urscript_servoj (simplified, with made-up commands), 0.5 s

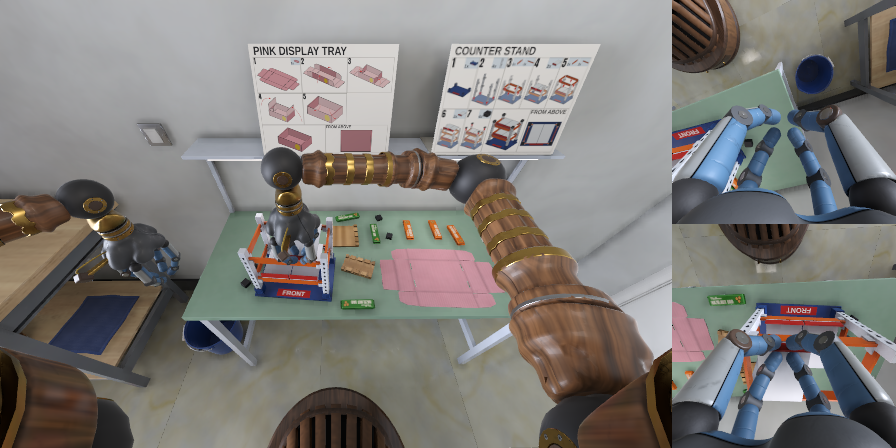R joints 14 87 -84 113 90 -96 57, 500 108 245, 0 0 -100, 73 68 -1, 18, tips 0 -19 178, 18 0 178, 0 18 177, -17 0 177. L joints 93 98 -99 124 91 -79 -34, 475 521 188, 0 0 -100, -42 91 0, 22, tips 0 21 179, 21 0 178, 0 -20 179, -21 0 179. Torso joints 324. Base. Head 0 46. Camera 117 4 770, 69 0 -72, 0 -100 0
right: servoj([0.2377, 1.5248, -1.4714, 1.9799, 1.5689, -1.6807, 0.9890])
right: rq_move(231)
right: set_thumb([0.000, -0.019, 0.178])
right: set_index([0.018, 0.000, 0.178])
right: set_middle([0.000, 0.018, 0.177])
right: set_ring([-0.017, 0.000, 0.177])
left: servoj([1.6161, 1.7018, -1.7208, 2.1613, 1.5914, -1.3766, -0.6013])
left: rq_move(227)
left: set_thumb([0.000, 0.021, 0.179])
left: set_index([0.021, 0.000, 0.178])
left: set_middle([0.000, -0.020, 0.179])
left: set_ring([-0.021, 0.000, 0.179])
set_torso([0.324])
set_base([0.000, 0.000, 0.0000])
set_head([0.0004, 0.7986])

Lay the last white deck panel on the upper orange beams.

right: servoj([0.4555, 1.5618, -1.4126, 2.1201, 1.6661, -1.7094, 0.9127])
right: rq_move(230)
right: set_thumb([0.000, -0.020, 0.179])
right: set_middle([0.000, 0.019, 0.178])
right: set_ring([-0.020, 0.000, 0.179])
left: servoj([1.6166, 1.7026, -1.7193, 2.1626, 1.5925, -1.3774, -0.6007])
left: set_thumb([0.000, 0.021, 0.178])
left: set_middle([0.000, -0.021, 0.179])
set_torso([0.322])
